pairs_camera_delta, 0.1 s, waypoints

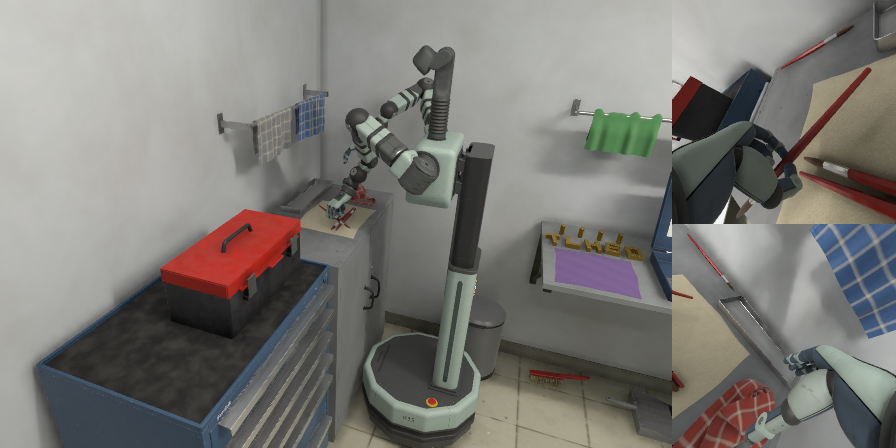R 87 -273 2033, -1 90 44, -94 -17 31, 81, tips 13 -10 103, 18 89 104, 3 90 105, -11 90 102. L -3 -18 1831, -1 90 44, 84 -23 49, 2, tips 15 -27 90, 16 -48 91, 6 -37 54, -8 -35 49. Base. Camera 1734, 2 -90 -44

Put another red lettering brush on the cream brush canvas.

R: position x=+0 y=+0 z=+0 rotation rx=+0.1 ry=+0.0 rz=+0.0 | L: position x=+7 y=-5 z=+11 rotation rx=-0.2 ry=+8.1 rz=+3.9 grip=-2 thumb thumb_x=+0 thumb_y=-3 thumb_z=-1 index index_x=+0 index_y=+3 index_z=-1 middle middle_x=+0 middle_y=+0 middle_z=+0 ring ring_x=+0 ring_y=+0 ring_z=+0 | base forward=+0 left=+0 turn_left=+0.0
